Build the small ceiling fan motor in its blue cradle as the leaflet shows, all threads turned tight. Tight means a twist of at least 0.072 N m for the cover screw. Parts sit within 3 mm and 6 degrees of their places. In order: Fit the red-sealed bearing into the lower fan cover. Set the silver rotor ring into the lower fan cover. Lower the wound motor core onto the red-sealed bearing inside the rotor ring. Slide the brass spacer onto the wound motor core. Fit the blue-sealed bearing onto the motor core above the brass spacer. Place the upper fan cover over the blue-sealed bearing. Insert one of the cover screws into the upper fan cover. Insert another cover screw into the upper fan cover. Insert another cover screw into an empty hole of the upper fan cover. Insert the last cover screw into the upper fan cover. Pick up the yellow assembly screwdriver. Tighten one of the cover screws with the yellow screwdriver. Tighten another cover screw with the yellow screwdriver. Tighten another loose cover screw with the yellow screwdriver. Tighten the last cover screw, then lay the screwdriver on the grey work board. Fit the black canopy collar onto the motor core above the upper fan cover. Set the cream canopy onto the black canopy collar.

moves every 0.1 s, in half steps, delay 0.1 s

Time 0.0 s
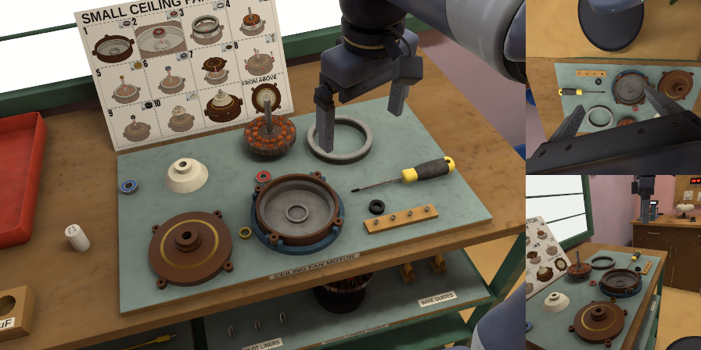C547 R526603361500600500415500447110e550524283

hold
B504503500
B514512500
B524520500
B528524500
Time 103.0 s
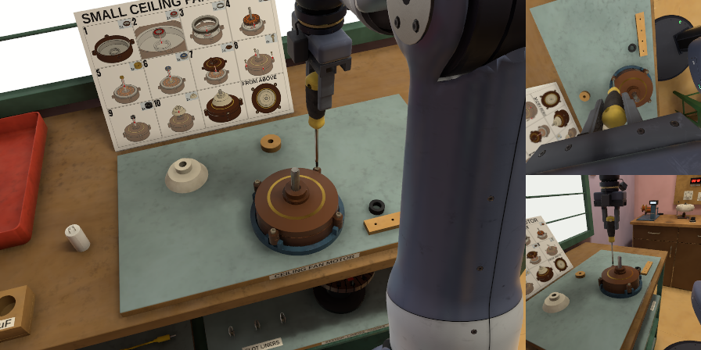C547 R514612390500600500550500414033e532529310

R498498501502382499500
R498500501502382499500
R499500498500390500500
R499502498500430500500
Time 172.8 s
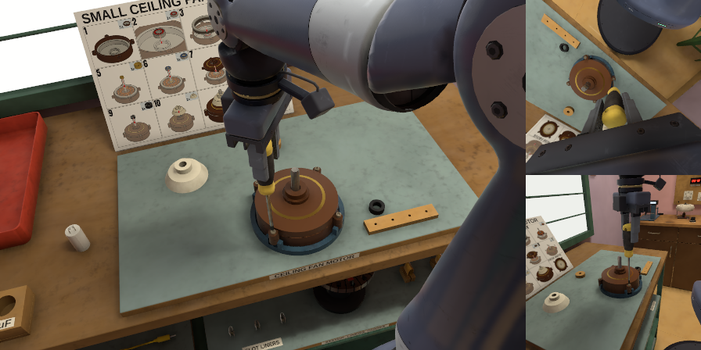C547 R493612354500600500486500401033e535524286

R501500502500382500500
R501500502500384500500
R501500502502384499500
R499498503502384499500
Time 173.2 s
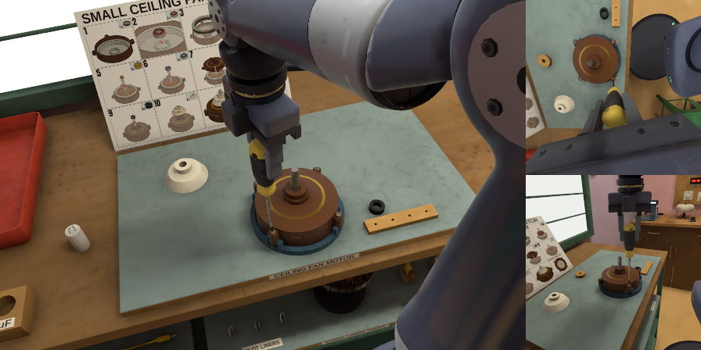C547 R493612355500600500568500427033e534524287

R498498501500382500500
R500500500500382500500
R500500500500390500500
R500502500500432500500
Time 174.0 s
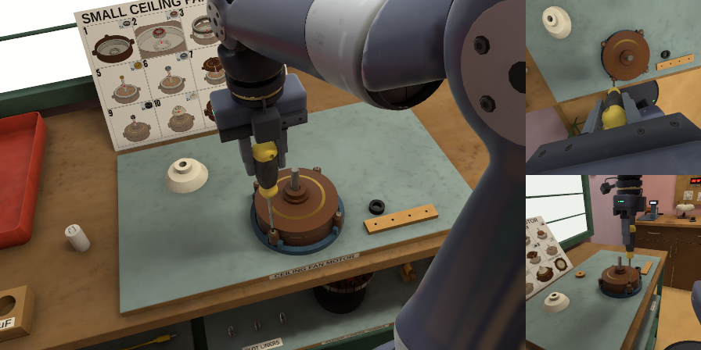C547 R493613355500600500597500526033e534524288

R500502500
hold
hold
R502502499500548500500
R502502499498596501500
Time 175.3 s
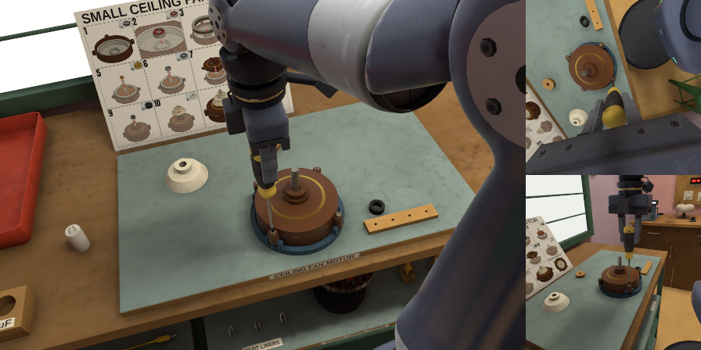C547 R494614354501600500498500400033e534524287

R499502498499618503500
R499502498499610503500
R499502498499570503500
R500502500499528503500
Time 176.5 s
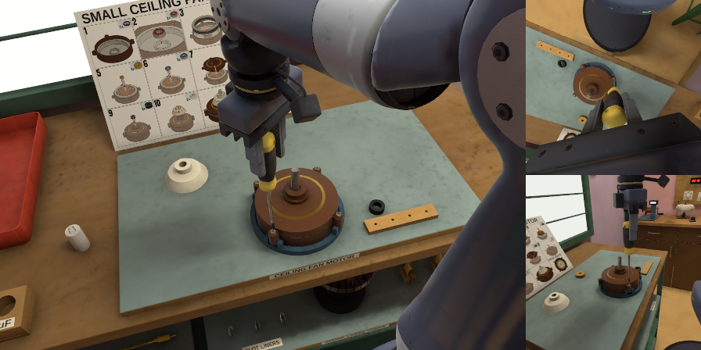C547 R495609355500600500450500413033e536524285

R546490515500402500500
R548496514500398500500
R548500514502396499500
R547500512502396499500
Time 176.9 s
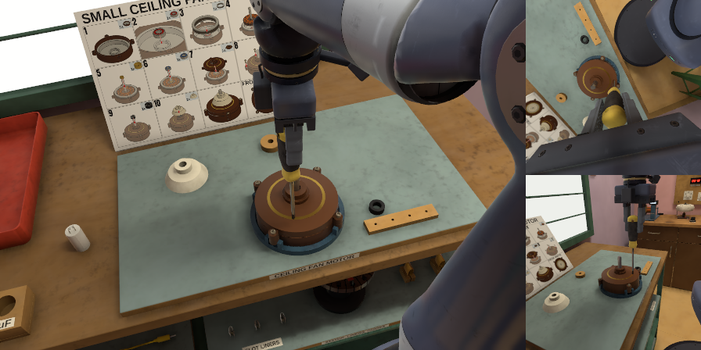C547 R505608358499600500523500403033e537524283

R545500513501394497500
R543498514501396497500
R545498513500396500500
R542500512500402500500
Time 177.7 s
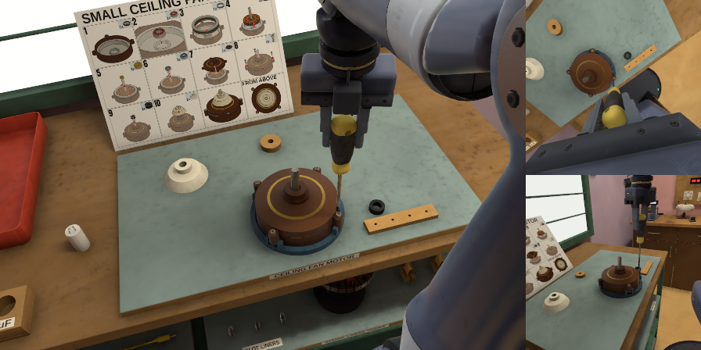C547 R521610362500600500600500492033e537524284

hold
R500498500
hold
R501504502
R501508502
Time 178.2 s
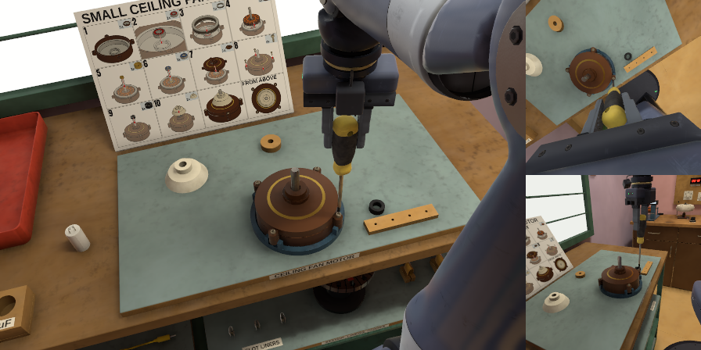C547 R521610362500600500600500492033e537524284

R501508502
R500508500
R500508500
R500508500
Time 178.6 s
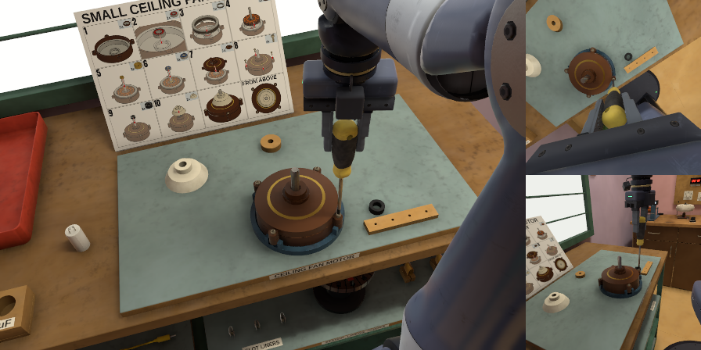C547 R521612362500600500600500492033e537524285

hold
hold
R502504499500548500500
R502504499500598500500
R502504499500616500500
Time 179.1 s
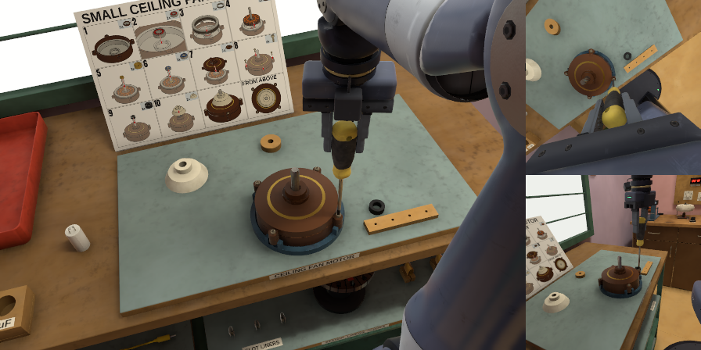C547 R521612362500600500595500468033e537524285

R502504499500618500500
R501504497501618502500
R501504497501620502500
R501506497499618503500
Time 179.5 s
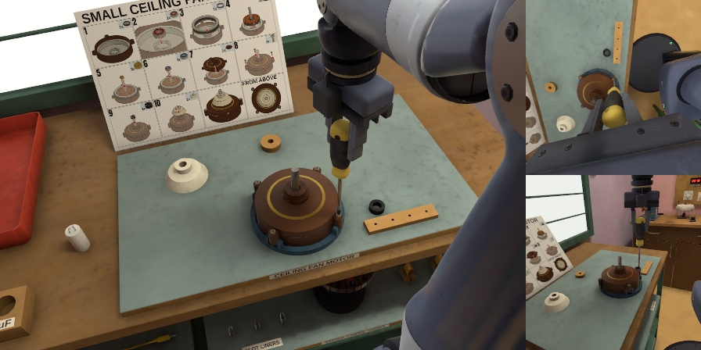C547 R521612362500600501536500407033e537524284

R502504499499620503500
R499504498499618503500
R499504498500618500500
R497504499500618500500
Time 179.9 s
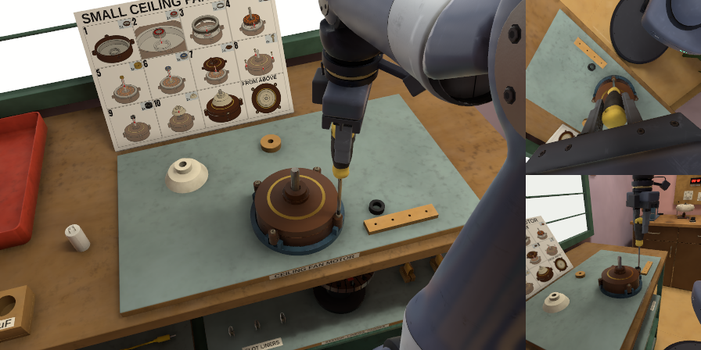C547 R521613361500600500450500413033e537524284

R499504498501620502500
R499504498501620502500
R497502499501618502500
R498502501499618503500
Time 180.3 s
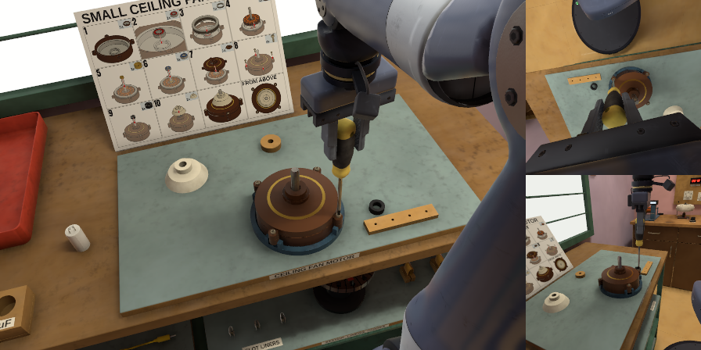C547 R521613361500600500401500484033e537524284

R498502501499618503500
R498502501501618502500
R498502501501618502500
R499502503501618502500
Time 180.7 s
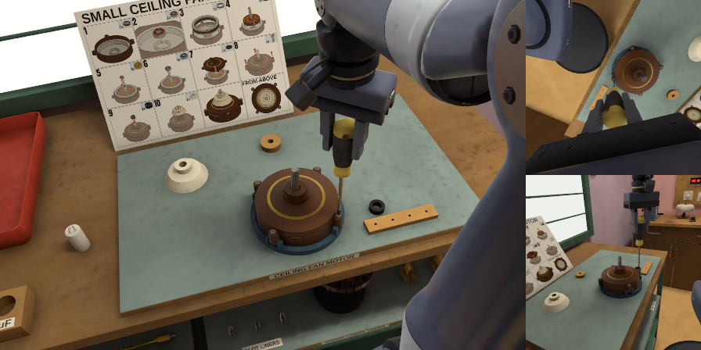C547 R520613361500600500425500566033e537524284

R499502503501620502500
R499502503500620500500
R501502502500610500500
R501496502501568502500
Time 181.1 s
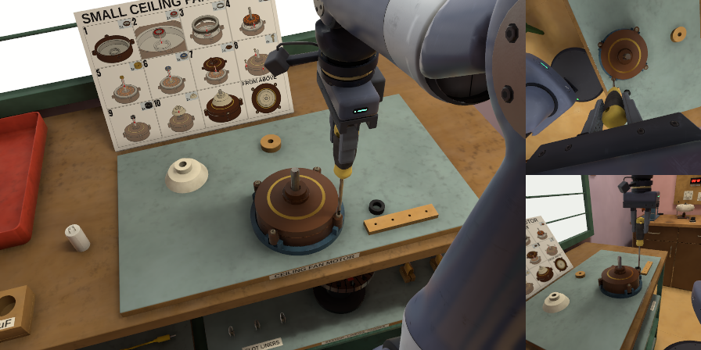C547 R520613362500600500504500600033e537524285

R500488500500518500500
R500488500500456500500
R502496499500406500500
R501500497500386500500
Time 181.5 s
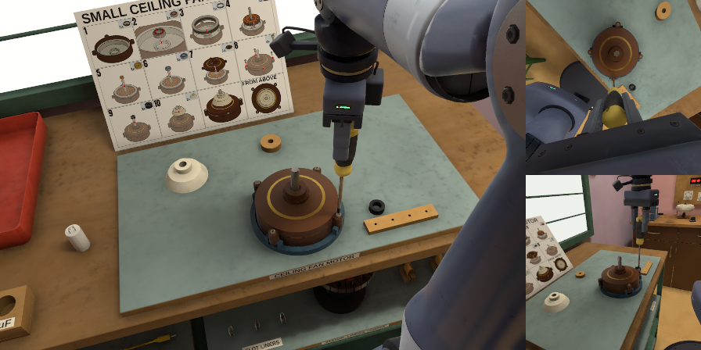C547 R520611362500600500498500600033e537524284

R501498497500384500500
R502498499500384500500
R503500498500384500500
R503500498499384498500
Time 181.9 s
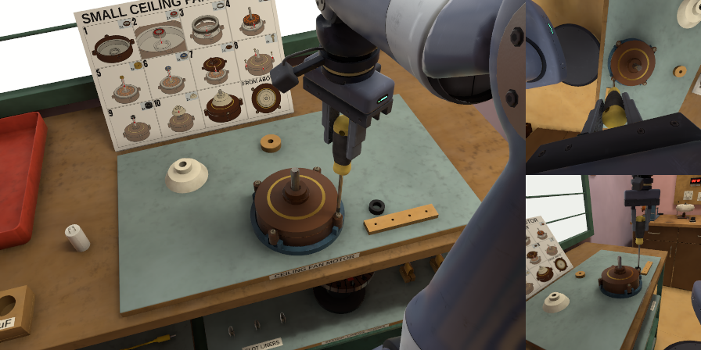C547 R520611361500600500422500563033e537524283

R502498499501384497500
R503500501500382500500
R503500501500382500500
R503500501500382500500
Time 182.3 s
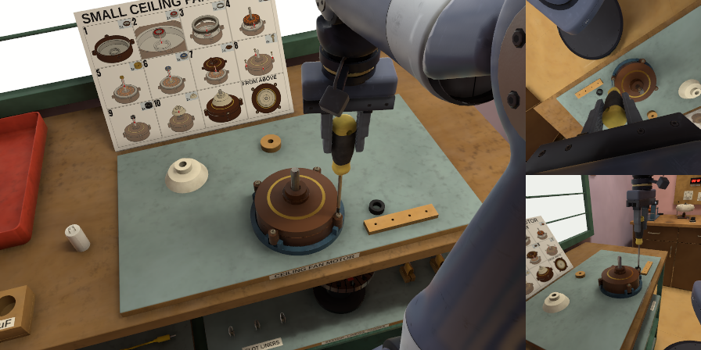C547 R521611361500600500402500480033e537524283

R503498501500382500500
R503500501499384498500
R501500502501382497500
R501500502502382499500
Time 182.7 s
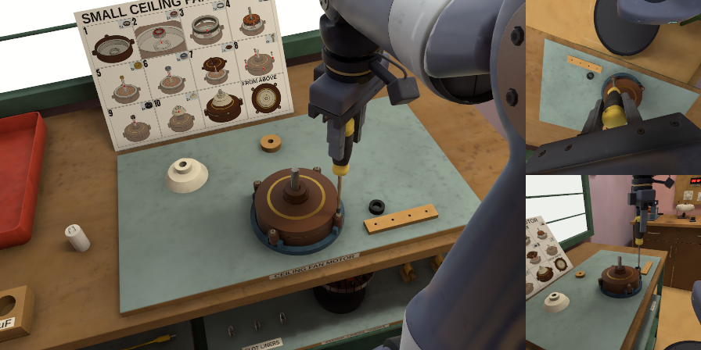C547 R521612361500600500454500411033e537524284

R501498502500382500500
R501498502500382500500
R499500503500384500500
R499500503500384500500
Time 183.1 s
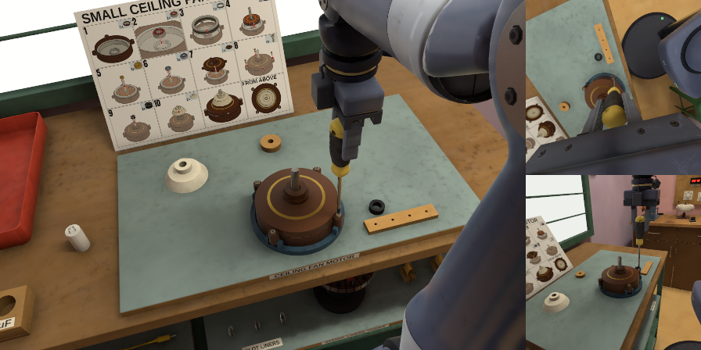C547 R521611362500600500539500408033e537524284

R499500503500380500500
R500500500500380500500
R500500500502390499500
R500504500502432499500
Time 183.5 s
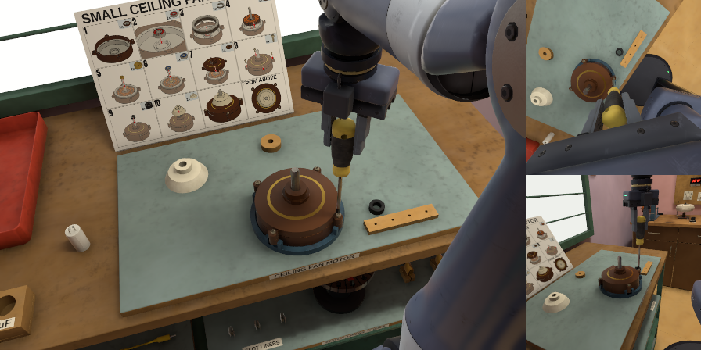C547 R521612362500600500596500473033e537524284

R500506500500476500500
R500506500
R500506500
hold
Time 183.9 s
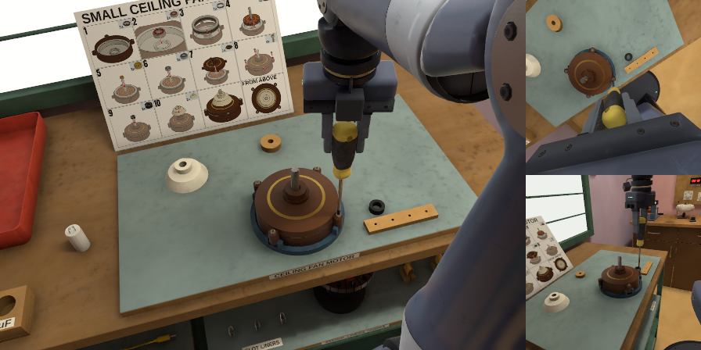C547 R521613362500600500600500492033e537524285

hold
R502502499500550500500
R502504499500598500500
R502504499498618501500
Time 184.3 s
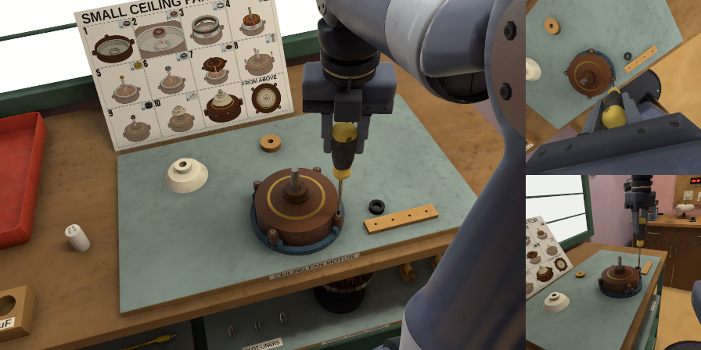C547 R521613362500600501595500468033e537524284

R502502499499618503500
R502502499499620503500
R501504497501620502500
R501502497500620500500
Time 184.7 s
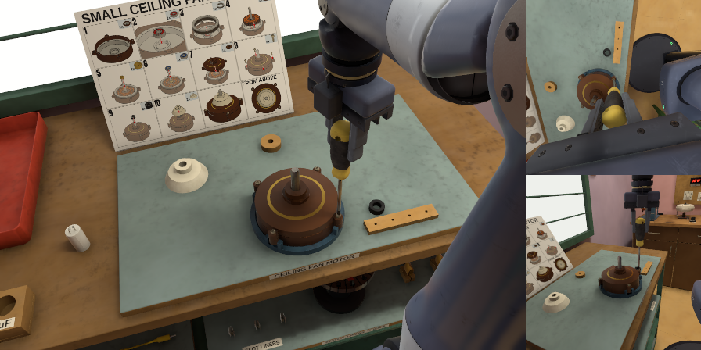C547 R521613362500600500536500407033e537524284

R501502497499620503500
R499502498499620503500
R499502498501620502500
R497502499500618500500
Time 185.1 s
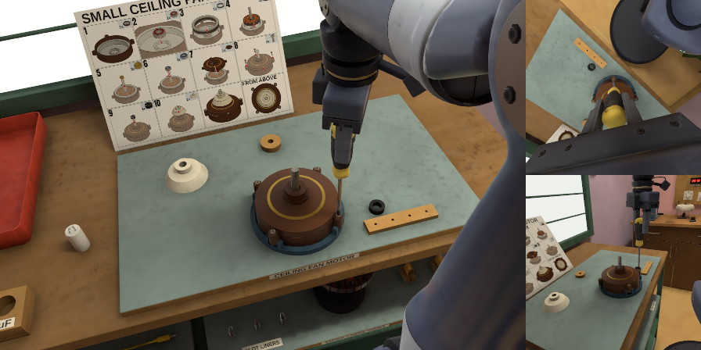C547 R521613361500600500450500414033e537524284

R499502498499618503500
R499502498499618503500
R497502499501620502500
R497502499501618502500
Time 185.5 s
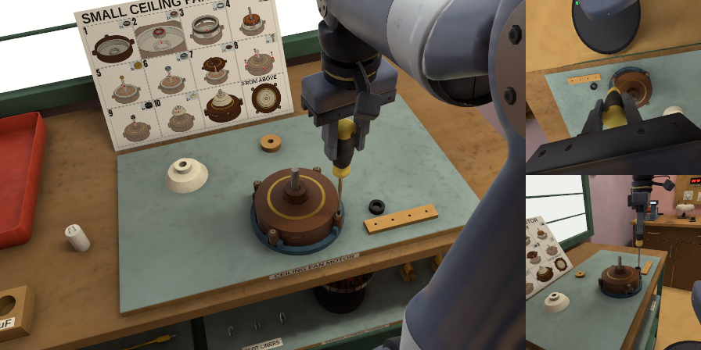C547 R521613361500600500401500484033e537524284

R498502501501618502500
R498502501499618503500
R499502503501620502500
R499502503501618502500
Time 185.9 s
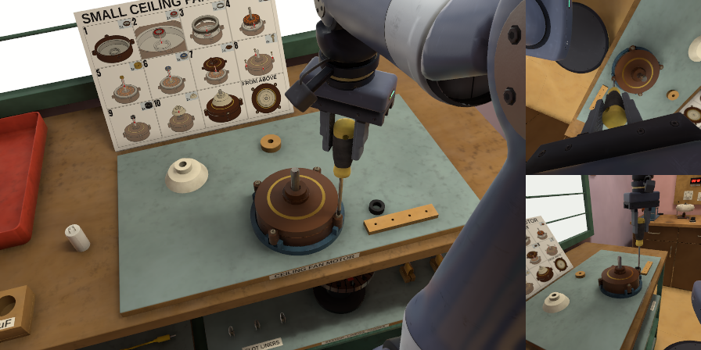C547 R520613361500600500426500567033e537524284

R499502503501618502500
R499502503501618502500
R499502503501610502500
R501496502500568500500
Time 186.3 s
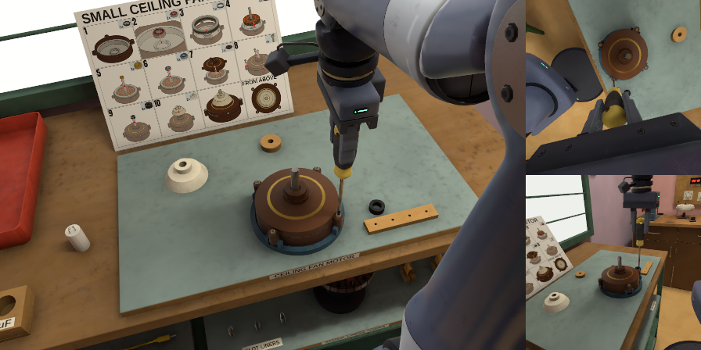C547 R520613362500600500505500600033e537524284

R500488500500516500500
R500488500500456500500
R501494497500406500500
R501500497500386500500
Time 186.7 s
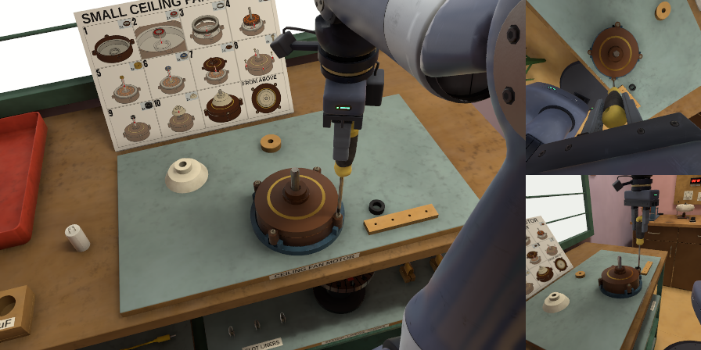C547 R520611362500600500500500600033e537524284

R502500499500382500500
R502500499500384500500
R503498498500384500500
R503498498499382498500
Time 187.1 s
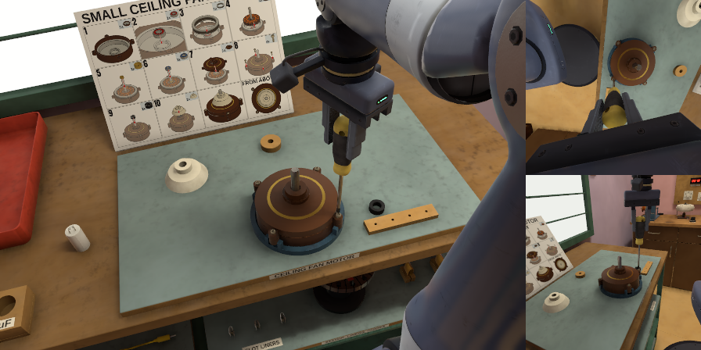C547 R520612361499600500422500563033e537524283

R502500499499382498500
R503500501500382500500
R503500501500382500500
R503500501502382499500
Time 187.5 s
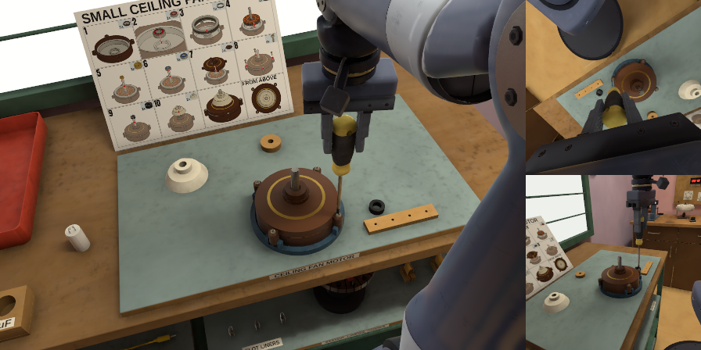C547 R521612361500600500402500480033e537524283

R503500501502382499500
R503498501500382500500
R501498502499384498500
R501500502499384498500
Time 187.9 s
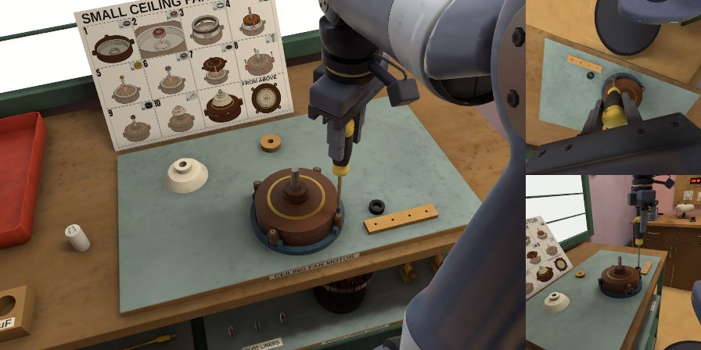C547 R521612361500600500454500411033e537524284

R501500502500382500500
R501500502500382500500
R501498502500380500500
R499498503500382500500
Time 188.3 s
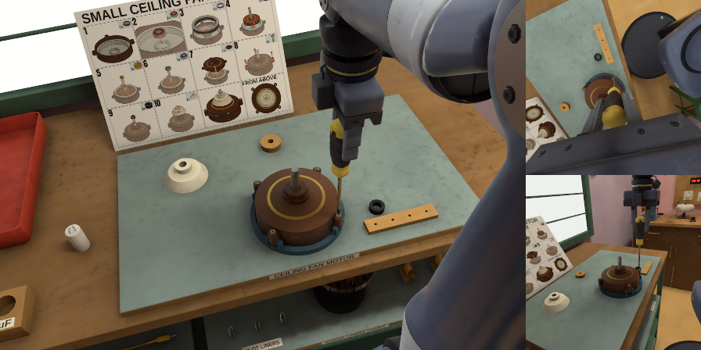C547 R521612362500600500540500408033e537524284

R499500503500384500500
R498500501502382499500
R498500501502392499500
R500504500500432500500
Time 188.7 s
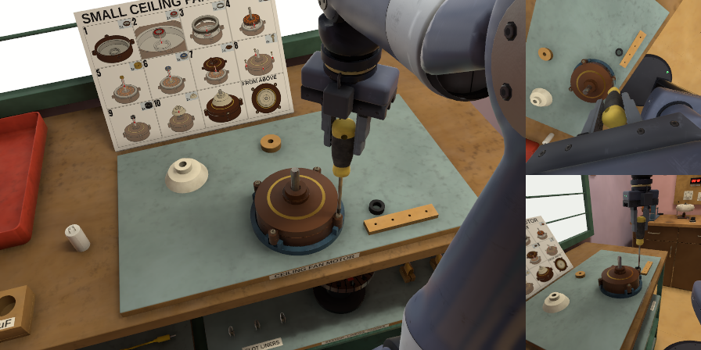C547 R521612362500600500596500473033e537524284

R500508500
R500508500500496500500
R500504500
hold
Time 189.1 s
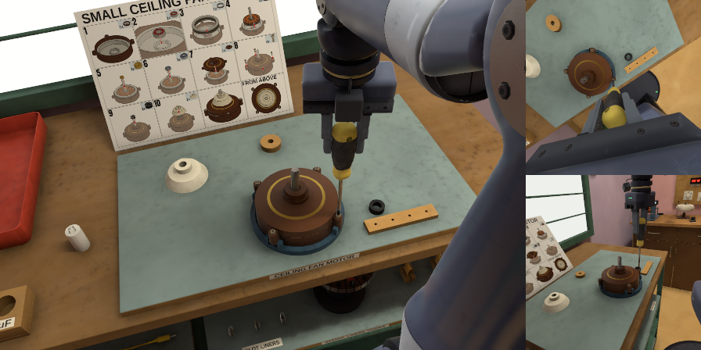C547 R521613362500600500600500492033e537524285

hold
R502502499500550500500
R502504499501600502500
R503502498501618502500
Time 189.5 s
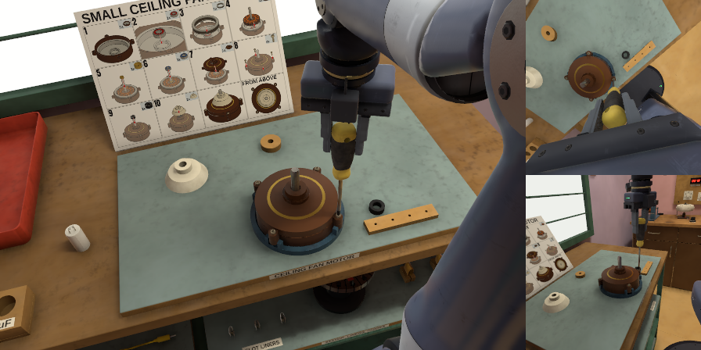C547 R521613362500600501591500458033e537524285

R502502499499620503500
R502504499498618501500
R501504497498620501500
R501502497501618502500
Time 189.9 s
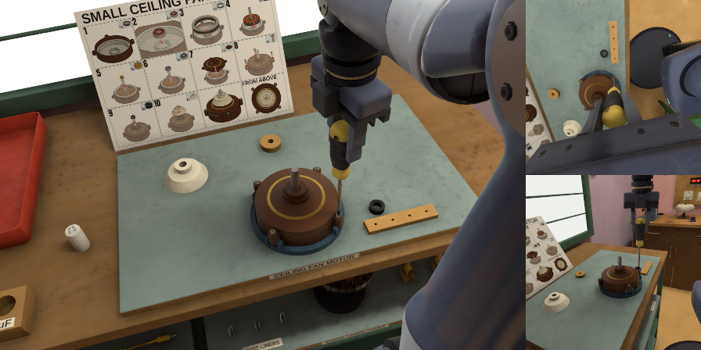C547 R521613362500600500535500406033e537524284

R501502497501618502500
R499502498499620503500
R499502498499620503500
R497502499501616502500
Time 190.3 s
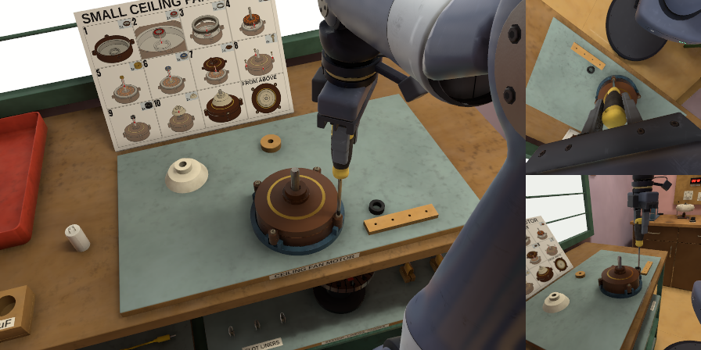C547 R521613361500600500440500420033e537524284

R497502499500616500500
R497502499499620503500
R499502498501620502500
R497504499501618502500
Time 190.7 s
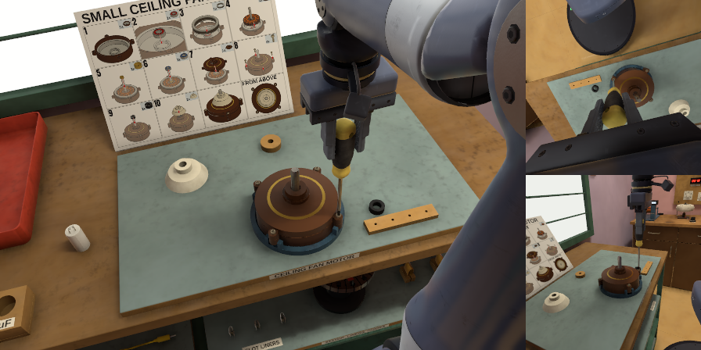C547 R521613361500600500400500496033e537524284

R498504501501618502500
R498502501499618503500
R499502503501618502500
R499502503501618502500
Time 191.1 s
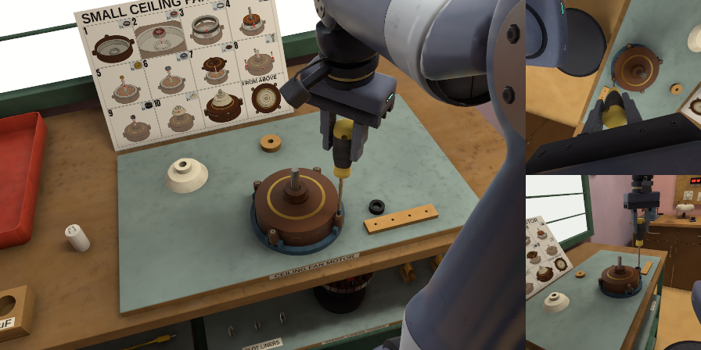C547 R520613361500600500433500575033e537524284

R499502503501618502500
R499502503501620502500
R499502503500610500500
R501496502500568500500
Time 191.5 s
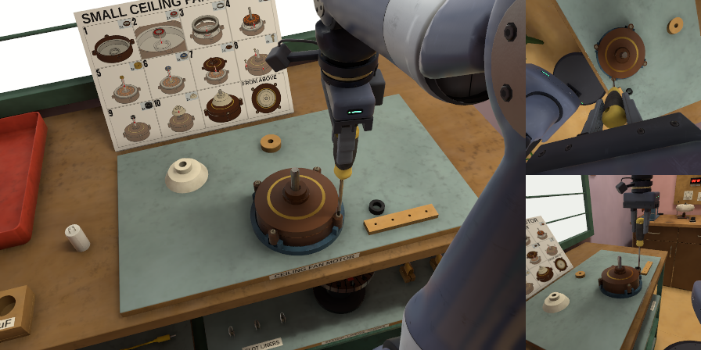C547 R520613362500600500513500599033e537524285

R500488500501516502500
R502488499500454500500
R501494497500408500500
R501500497500386500500
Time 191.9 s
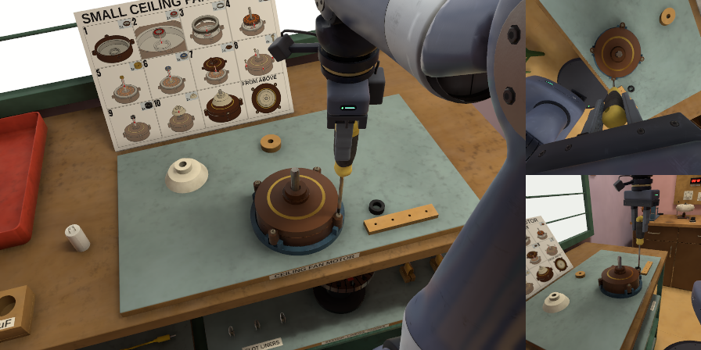C547 R520612362500600500488500599033e537524284

R502500499500384500500
R502500499499382498500
R502498499499384498500
R503498498500380500500
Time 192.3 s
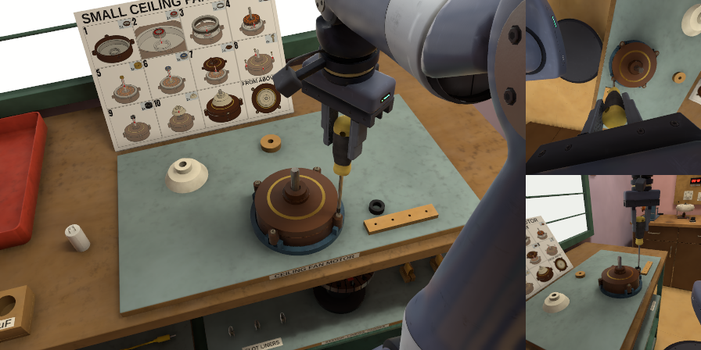C547 R520612361500600500416500554033e537524284

R503500498500382500500
R502500499500382500500
R503500501500384500500
R503500501500384500500
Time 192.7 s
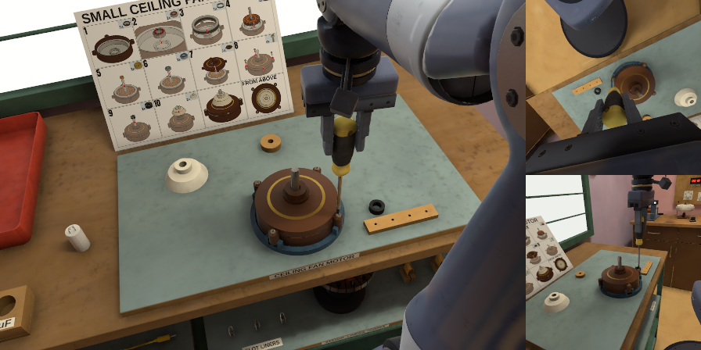C547 R521612361500600500405500469033e537524283

R503500501502384499500
R503498501502382499500
R501498502499382498500
R502500503499382498500
